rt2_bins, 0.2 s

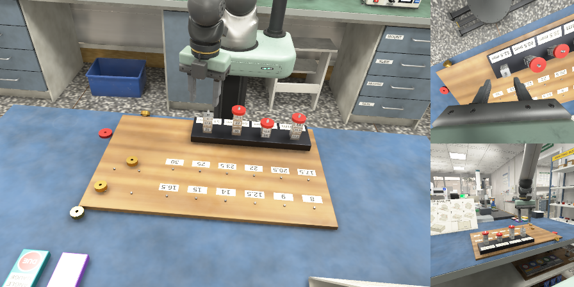R 502 -77 139, 0 0 -100, 29 96 0, 50. Base. Camera 1186 -27 579, -76 -2 -65, -6 100 5

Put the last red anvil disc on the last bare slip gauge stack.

0 129 98 121 128 128 100 140 128 128 128
